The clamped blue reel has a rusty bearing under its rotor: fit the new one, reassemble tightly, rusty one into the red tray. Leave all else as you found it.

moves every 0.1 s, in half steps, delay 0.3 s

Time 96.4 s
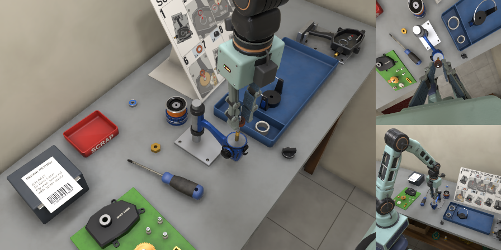C551 R521640368500600500577500564022e549505317

R498496501500390500500
R498496501500388500500
R500496500501390502500e528502509
R500496500501390502500
R502494499500404500500
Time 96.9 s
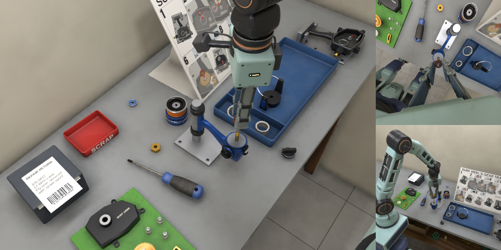C551 R521639368500600500484500599022e554505319

R499496498500480500500
R500496500500564500500
R500496500500602500500
R498496501500612500500
R500496500500610500500
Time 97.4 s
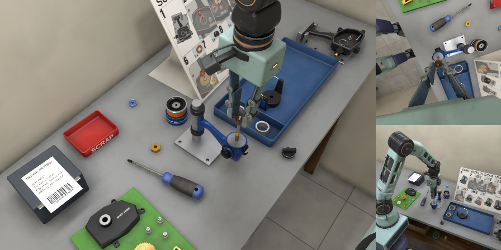C551 R521638368500600500433500574022e559505320

R500496500500604500500
R500498500500566500500
hold
hold
R500500500500500500500
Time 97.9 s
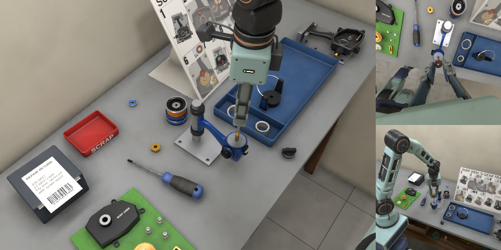C551 R521637368500600500523500597022e554504316

hold
hold
R500498500500546500500
R500496500500592500500
R500494500500612500500
R500494500498612501500
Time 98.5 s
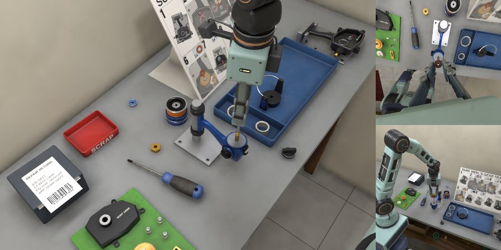C551 R521637368500600500530500595022e553504316

R500496500498612501500
R500496500500610500500
R500496500500612500500
R502496499500612500500
R500496500500610500500
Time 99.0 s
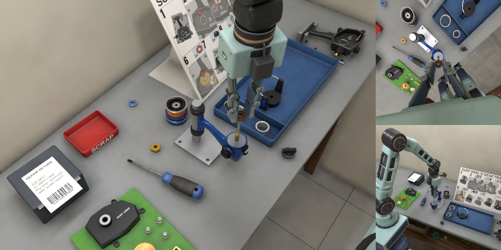C551 R521636368500600500597500524022e550504313

R500496500500610500500
R500496500500612500500
R500496500500610500500
R500496500500610500500
R500496500500598500500e495500496
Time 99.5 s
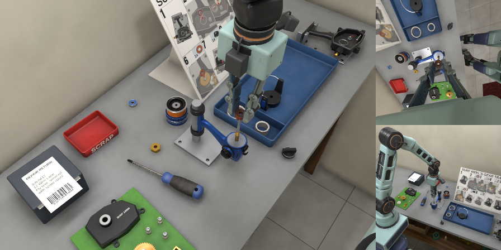C551 R521635368500600500569500428022e546503310

R500496500500520500500
R500496500500436500500
R500496500500396500500
R500496500500396500500
R500498500500436500500
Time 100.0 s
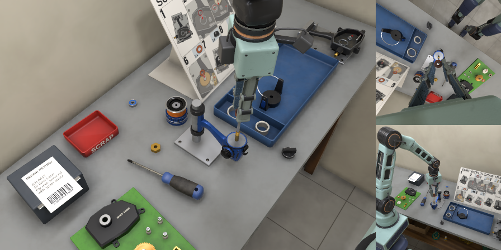C551 R521634368500600500519500402022e544503309

hold
hold
R500500500500500500500
hold
R498498501500498500500
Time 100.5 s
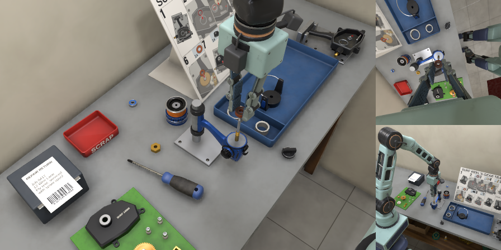C551 R521633368500600500571500429022e547503310

R486488507500490500500
R470482516500482500500
R443492530500474500500
R419506544500470500500
R409514551500468500500
R407514552500466500500
R411512550501466502500
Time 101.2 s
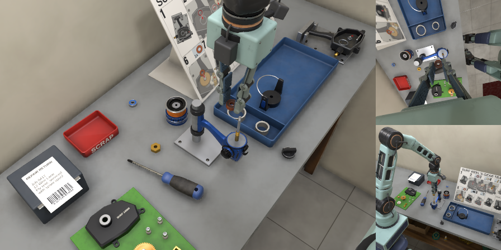C551 R515631372500600500579500439022e544504312

R408512549501466502500
R409512548501466502500
R409516548501466502500
R418526547501464502500
R426540541501464502500
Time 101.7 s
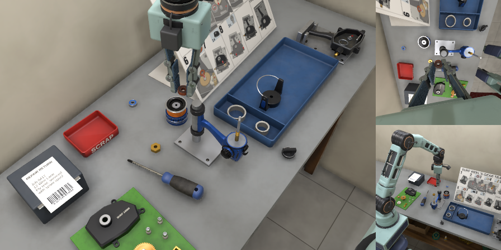C551 R490634386501600500594499466022e531516326

R442556533501464502500
R456570524501464502500
R474584515502464503500
R487596509502464503500
R496602505501466502500
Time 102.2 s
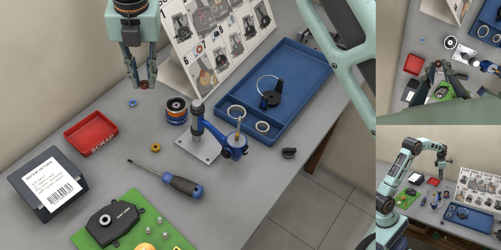C551 R469643398501600499600499499022e519533338

R500600500500468500500
R502584499501474502500
R500564500501482502500
R501542502501490502500
R500530500
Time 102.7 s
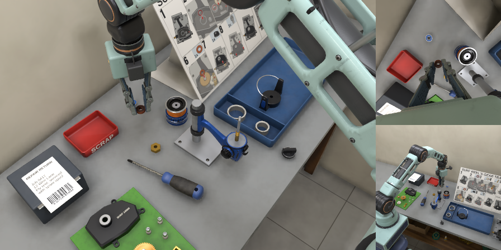C551 R465668400501600499595500532022e514550347

R502518499
R502508499
hold
hold
R500502500
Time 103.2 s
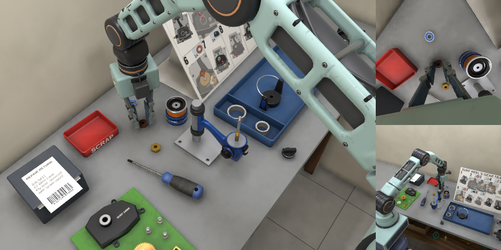C551 R465680400499600500592501540022e513556349

R500500500499500498514
hold
hold
hold
R500496500
R500478500500492500500
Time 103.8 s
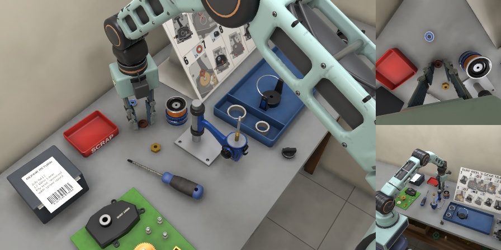C551 R465680400500600499592500540036e513557349

R497460507500482500500
R488460528501474502500
R475476549500470500500
R465492568500468500500
R461502571500470500500
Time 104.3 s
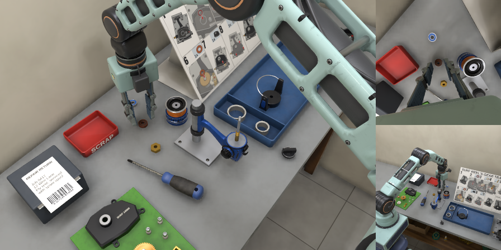C551 R465674401500600500588500548037e514554349

R475512552502476499500
R487518526503482501500
R495512511501490502500
R497506507501496502500
hold
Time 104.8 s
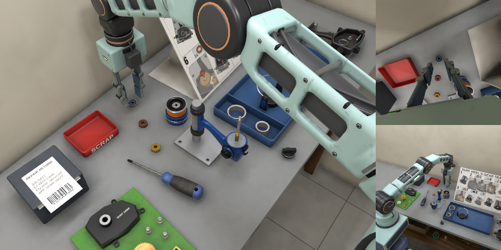C551 R458674416501600499572500569037e512573354

hold
hold
hold
R499510503
R499520506
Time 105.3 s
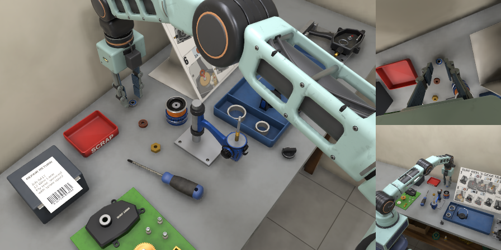C551 R457675417500600500570500571037e512577354

R501522504
R499516503
R500510500
hold
R500502500
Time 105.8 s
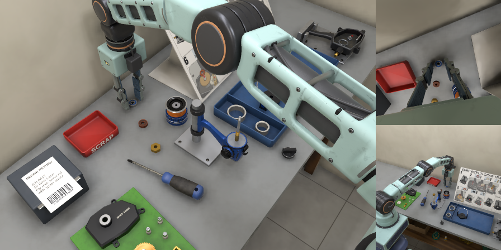C551 R457679418500600500570500571037e511581354

hold
R500500500500500500464
R500500500
hold
hold
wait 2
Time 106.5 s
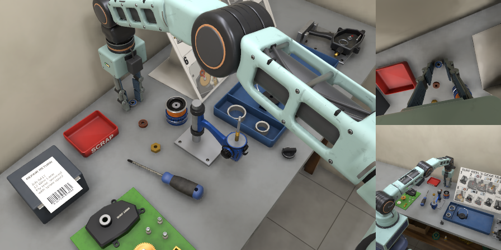C551 R457680418500600500570500571031e511582354

hold
hold
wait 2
R500474500
R500446500
R500418500
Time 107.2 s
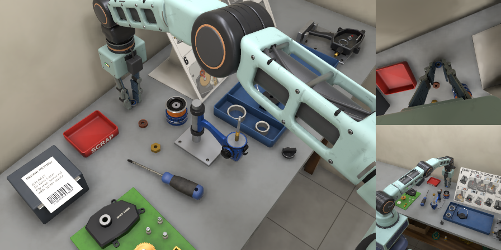C551 R457680418500600500570500571023e511582354

R502408499
R503402498
R510404493
R522410482
R538416471
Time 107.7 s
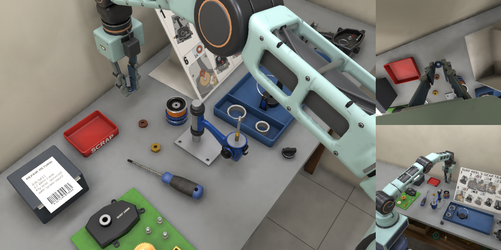C551 R457664418500600501570500571023e512570354

R555434460e550396480
R566454452
R573470444
R575480440
R577486439
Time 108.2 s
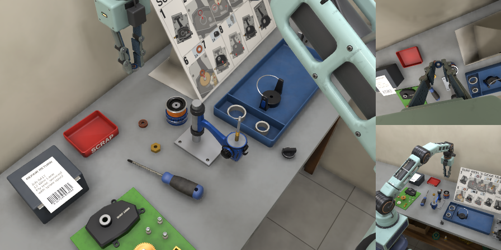C551 R465641412500600501570500571023e521545349

R580488440
R578488441
R577486442
R578486441
R578486441
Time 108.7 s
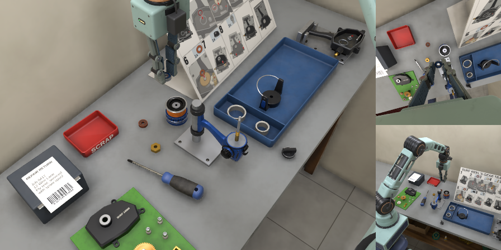C551 R485636396499600501570500571023e536522338

R578488441
R577488442
R575488443
R570492447
R548506464
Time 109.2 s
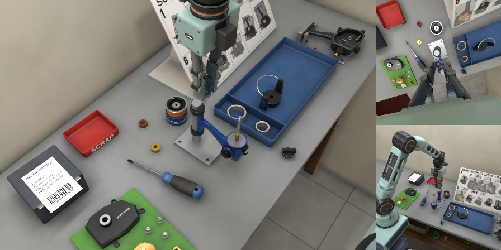C551 R506632380499600501570500572023e548509323

R522520482
R507520495
R503510498
hold
R500500500500502500500
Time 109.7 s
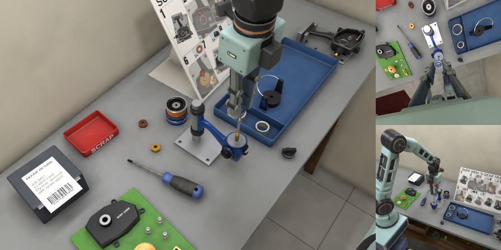C551 R521632368500600501570500572023e554503313

hold
hold
R500514500
R500528500
R500542500
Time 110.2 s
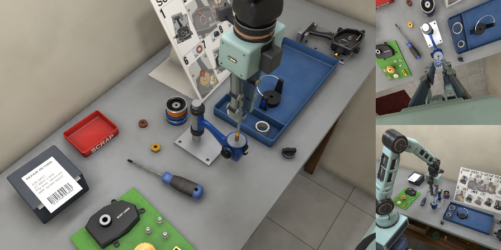C551 R521634368500600500570500571023e554503314

R500546500
R502546499
R500538500
R500528500
R500522500
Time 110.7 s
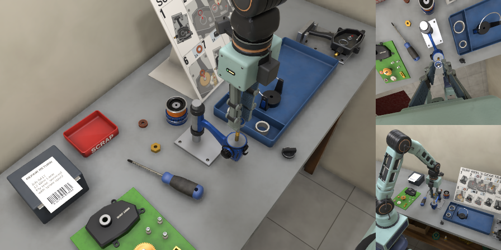C551 R521642368500600500570500571023e552506319

R500520500
R502526499
R502524499
hold
hold
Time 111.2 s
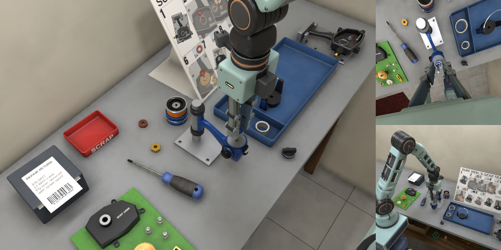C551 R521648368500600500570500571023e550508324

hold
R500504500
R500500500499500498510
R500498500499500498507
hold
hold
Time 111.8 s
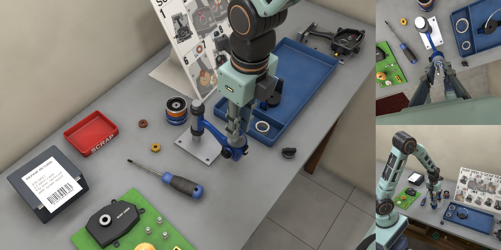C551 R521650368500600500570500571023e549509325

R500498500
R500490500
R500482500500500500483
R500486500
R500494500
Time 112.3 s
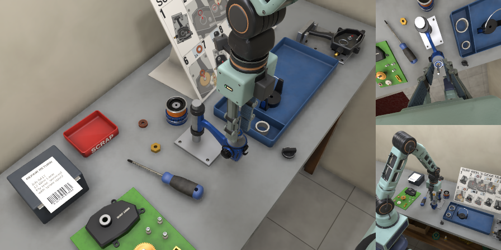C551 R521650368501600500570500571030e549509325

hold
R500502500
R500508500
R500516500
R500520500
R500520500
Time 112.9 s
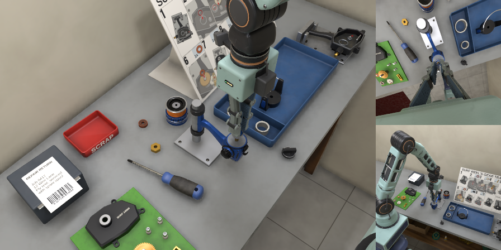C551 R521647368501600500570500571013e550508323

R500526500
R500532500
R500532500
R500530500
R500530500
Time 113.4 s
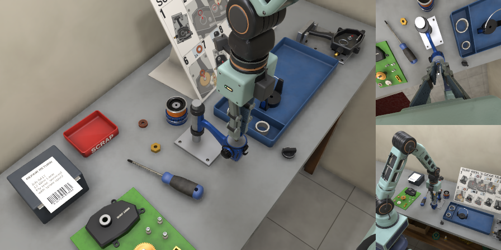C551 R521650368500600500570500571013e549510326

R500530500
R500530500
hold
hold
R500502500498498501540
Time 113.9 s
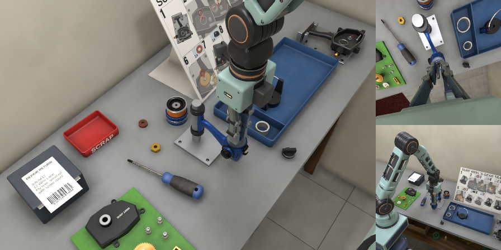C551 R521654368500600500570499571013e547511328

R500474500498498501540
R500442500500498500540
R499420498500498500540
R498416501500498500540
R503420508500498500540
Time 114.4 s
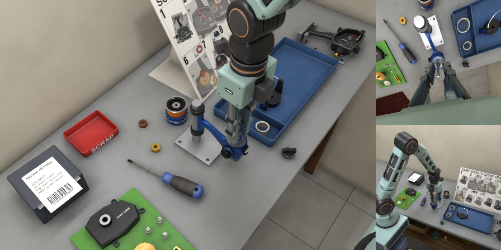C551 R521650368500600499569500572029e549510326

R518442533500498500536
R536466563
R547494582499498498500
R552512588500496500500e518524561
R550528587
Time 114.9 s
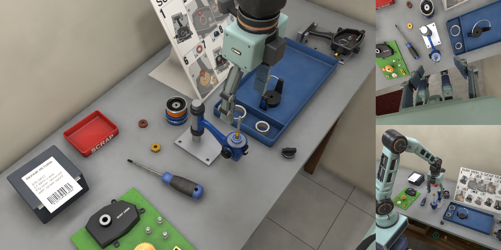C551 R524631373500600500568500573099e555503314

R549542585500498500500
R546554580502498499500
R544560577
R545562576503498501500
R544564574502496499500
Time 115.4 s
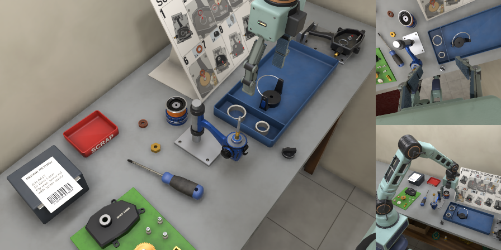C551 R537637395500600499566501575100e559510330

R540568568
R533572558503498501500
R521566537503498501500
R507550514
R499528503
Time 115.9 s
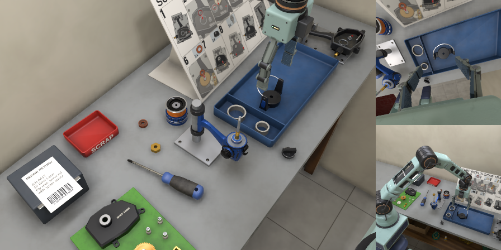C551 R549654414500600499565501576100e563526349

R500514500
hold
R500502500
hold
hold
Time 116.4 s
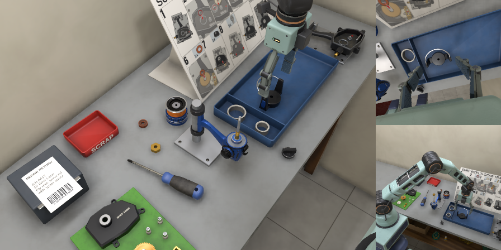C551 R551664418500600500564500577100e564534355

R500516500
R500530500
R500532500
R500522500
R500514500
hold
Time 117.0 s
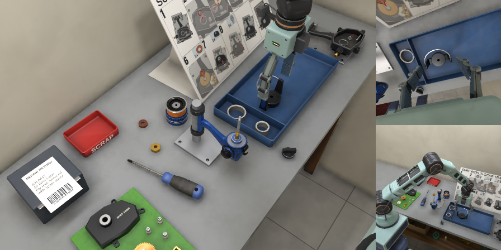C551 R551667418500600500564500577100e563536357

R498502501
R500500500500500500460
R500500500500500500460
R500500500500500500460
R500500500500500500460
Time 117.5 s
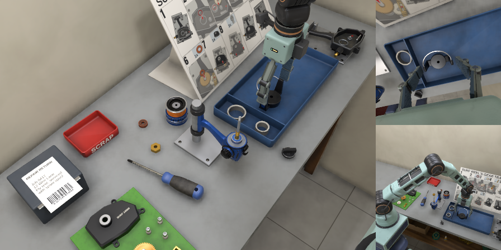C551 R551671418500600500564500577100e563538358

R500500500500500500490
R500500500500500500490
R500500500500500500490
hold
hold
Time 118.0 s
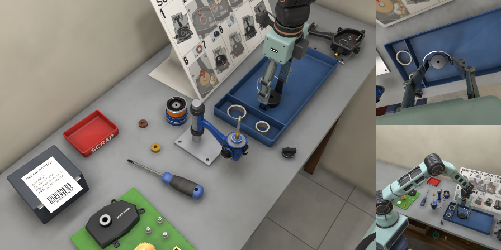C551 R551671418500600500564500577084e563538358

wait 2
R500474500
R499444498
R494418492
R490408482
R481408469
R474416455500500500500
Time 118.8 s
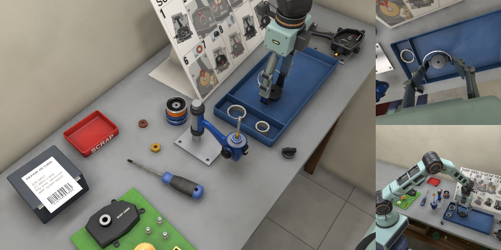C551 R550663418500600500564500577084e563535356

R467424442
R462432434
R460438432
R459438431
R460440428
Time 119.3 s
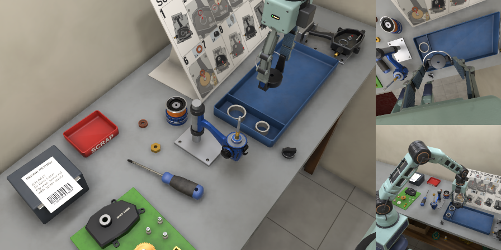C551 R544640406500600501564499577084e562518340

R459446426
R454458423
R452472417
R451488415
R454500420
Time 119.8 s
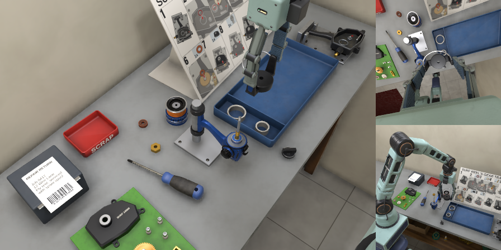C551 R533625387500600501564499577084e559506321

R470514446
R486524476
R494520492
R498510497
hold
